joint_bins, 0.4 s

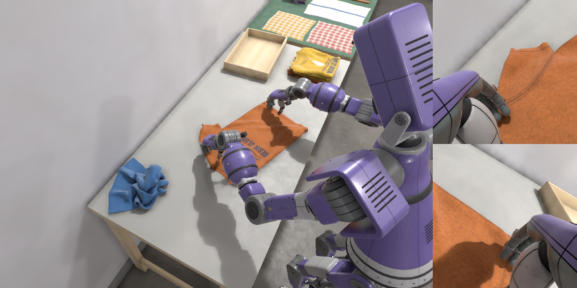R joints 61 27 -40 65 33 -53 18, 635 -219 31, 0 0 -100, 100 9 0, 42, tips 15 19 124, 21 75 125, 4 75 125, -12 76 121. L joints 49 15 -23 77 9 -66 25, 600 178 30, -1 0 -100, -100 -8 1, 42, tips 15 -18 124, 21 -75 125, 4 -76 125, -12 -76 122. Torso joints 483. Base. Camera -52 651 1091, 50 -37 -78, -60 -80 0

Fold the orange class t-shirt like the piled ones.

127 124 127 118 127 136 125 111 128 128 128 128 128 128 128 128 128 128 128 128 127 126 127 120 126 137 128 111 128 128 128 128 128 128 128 128 128 128 128 128 128 128 128 128
